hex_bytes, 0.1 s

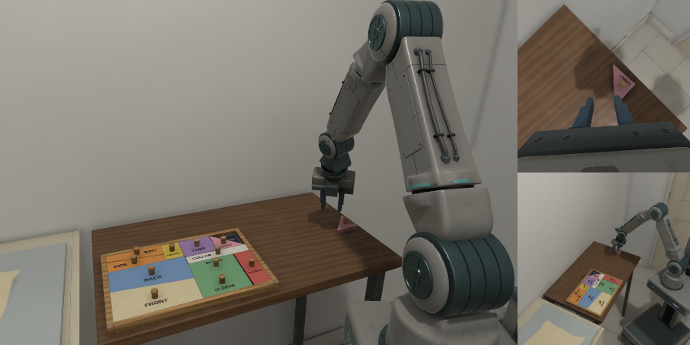R 218 473 971, 9 94 33, 96 0 -27, 36. Base. Camera 554, 1 36 93, 100 -2 0

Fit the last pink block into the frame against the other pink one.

84688886F7EA7FB841AD5800800800
